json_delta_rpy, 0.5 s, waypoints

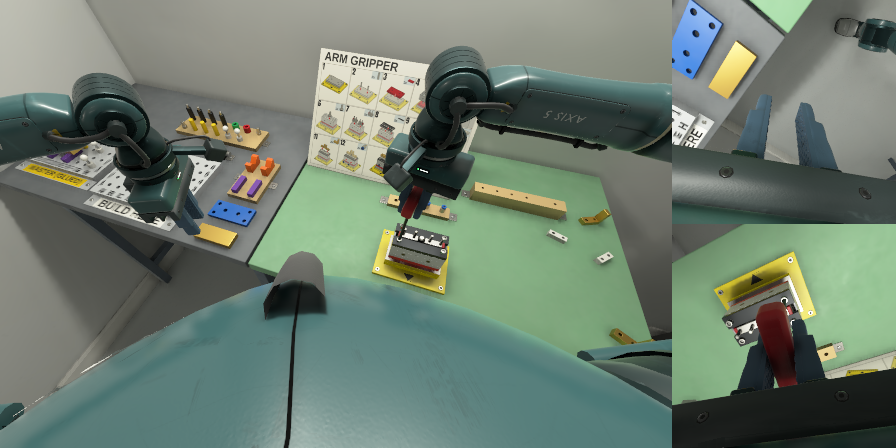R 371 -166 201, -1 0 -100, 58 82 0, 17. L 398 211 182, 0 0 -100, -100 -1 0, 24. Base. Head -6 55. Camera 101 -7 559, 57 -6 -82, -11 -99 0

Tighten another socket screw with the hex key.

{"right": {"position": {"x": 0.1, "y": 0.0, "z": -3.1}, "rotation": {"roll": 0.0, "pitch": -0.1, "yaw": -68.4}, "grip": 0.00}, "left": {"position": {"x": 0.3, "y": -0.2, "z": 0.0}}, "base": {"forward": 0.1, "left": -0.1, "turn_left": 0.0}, "head": {"pan": 0.0, "tilt": -0.1}}
